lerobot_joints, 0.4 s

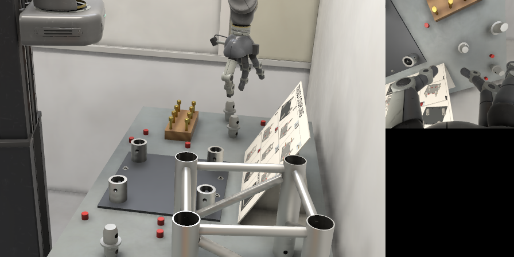R joints -32 52 -21 103 23 37 -70, 581 138 210, 0 0 -100, 63 78 0, 52, tips 0 -40 176, 30 124 157, 0 36 178, -30 124 157. Torso joints 985. Base. Camera 237 -1446 775, 12 91 -41, 99 -11 4
{"j1.pos": -31.8, "j2.pos": 51.5, "j3.pos": -21.3, "j4.pos": 102.6, "j5.pos": 22.5, "j6.pos": 37.3, "j7.pos": -70.4, "grip.pos": 34, "thumb_x.pos": 0.0, "thumb_y.pos": -39.9, "thumb_z.pos": 175.6, "index_x.pos": 30.3, "index_y.pos": 124.2, "index_z.pos": 157.0, "middle_x.pos": 0.0, "middle_y.pos": 35.9, "middle_z.pos": 177.6, "ring_x.pos": -30.3, "ring_y.pos": 124.2, "ring_z.pos": 157.0, "t1.pos": 984.6, "forward.pos": 0.0, "left.pos": 0.0, "turn_left.pos": 0.0}

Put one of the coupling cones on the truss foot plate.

{"j1.pos": -35.8, "j2.pos": 59.0, "j3.pos": -22.4, "j4.pos": 96.4, "j5.pos": 27.7, "j6.pos": 37.5, "j7.pos": -62.3, "grip.pos": 35, "thumb_x.pos": 0.0, "thumb_y.pos": -39.4, "thumb_z.pos": 175.7, "index_x.pos": 30.3, "index_y.pos": 125.0, "index_z.pos": 156.8, "middle_x.pos": 0.0, "middle_y.pos": 37.2, "middle_z.pos": 177.6, "ring_x.pos": -30.3, "ring_y.pos": 125.0, "ring_z.pos": 156.8, "t1.pos": 984.8, "forward.pos": 0.1, "left.pos": 0.0, "turn_left.pos": 0.0}
